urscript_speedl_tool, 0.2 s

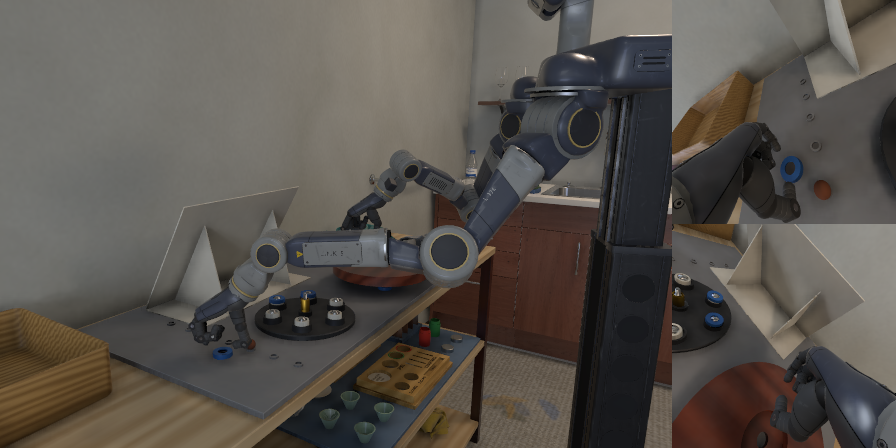R 72 317 1300, 1 100 0, -98 1 20, 10, tips 18 29 106, 18 65 108, 6 43 74, -10 40 66, -22 39 60. L -217 428 876, 0 100 0, 98 0 -20, 30, tips 16 -16 107, 16 -78 107, 6 -43 74, -10 -40 66, -22 -39 60. Base. Camera 455, 0 20 98, 100 -1 0

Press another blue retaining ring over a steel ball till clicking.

speedl(in_tool([0.000, 0.000, 0.000, 0.00, 0.00, 0.00]), a=5) # right
rq_move(228) # right
set_thumb([0.000, 0.000, 0.000]) # right
set_index([0.000, 0.000, 0.000]) # right
set_middle([0.000, 0.000, 0.000]) # right
set_ring([0.000, 0.000, 0.000]) # right
set_little([0.000, 0.000, 0.000]) # right
speedl(in_tool([-0.008, 0.010, 0.055, -0.05, 0.00, 0.00]), a=5) # left
rq_move(185) # left
set_thumb([0.000, -0.015, -0.005]) # left
set_index([0.002, 0.021, 0.000]) # left
set_middle([0.000, 0.000, 0.000]) # left
set_ring([0.000, 0.000, 0.000]) # left
set_little([0.000, 0.000, 0.000]) # left
set_base([0.000, 0.000, 0.00])
